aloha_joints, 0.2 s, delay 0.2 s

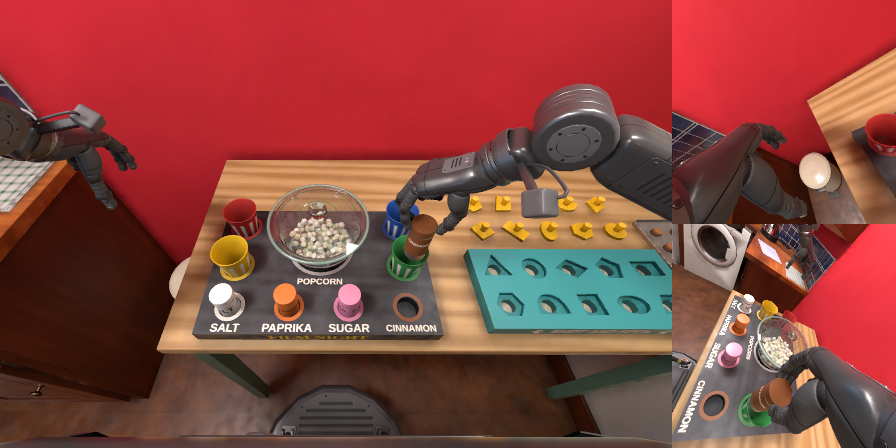R joints 73 61 -63 126 93 -67 -4, 360 -146 1103, 0 0 -100, 39 92 0, 34, tips 16 21 124, 24 71 126, 6 70 125, -10 43 56, -22 41 51. L joints 32 58 -6 114 51 -96 30, 452 400 1109, 0 0 -100, -99 -17 0, 86, tips 15 3 125, 24 -98 125, 6 -97 125, -10 -40 66, -21 -39 59. Torso joints 386. Base. Head 0 52. Camera 68 1 1471, 62 0 -79, 0 -100 0
[0.563, 1.008, -0.102, 1.983, 0.892, -1.676, 0.531, 0.89, 0.015, 0.003, 0.125, 0.024, -0.098, 0.125, 0.006, -0.097, 0.125, -0.010, -0.040, 0.066, -0.021, -0.039, 0.059, 1.273, 1.061, -1.104, 2.191, 1.622, -1.178, -0.078, 0.36, 0.016, 0.021, 0.124, 0.024, 0.071, 0.126, 0.006, 0.070, 0.125, -0.010, 0.043, 0.056, -0.022, 0.041, 0.051, 0.386, 0.000, 0.000, 0.000, 0.000, 0.901]

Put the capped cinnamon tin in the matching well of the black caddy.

[0.563, 1.008, -0.103, 1.982, 0.891, -1.676, 0.531, 0.89, 0.014, 0.003, 0.124, 0.024, -0.097, 0.125, 0.006, -0.097, 0.125, -0.010, -0.040, 0.066, -0.021, -0.039, 0.059, 1.274, 1.060, -1.104, 2.190, 1.622, -1.178, -0.078, 0.20, 0.018, 0.046, 0.117, 0.022, 0.056, 0.122, 0.006, 0.059, 0.122, -0.011, 0.043, 0.056, -0.021, 0.041, 0.050, 0.386, -0.015, 0.000, 0.000, 0.000, 0.900]
